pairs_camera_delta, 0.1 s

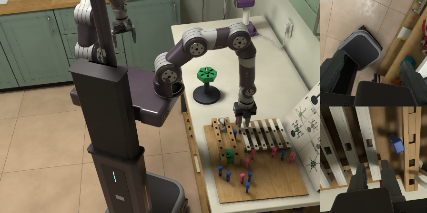R 392 81 1758, 6 73 68, -100 9 -1, 26. L -188 -345 1994, 7 73 68, 96 -24 16, 94. Base. Camera 1363, -7 -73 -68

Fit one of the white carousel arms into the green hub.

R: position x=+0 y=+3 z=+3 rotation rx=+0.0 ry=+0.3 rz=+0.0 | L: position x=+0 y=+0 z=+0 rotation rx=+0.1 ry=+0.0 rz=+0.0 | base forward=+0 left=+0 turn_left=+0.0
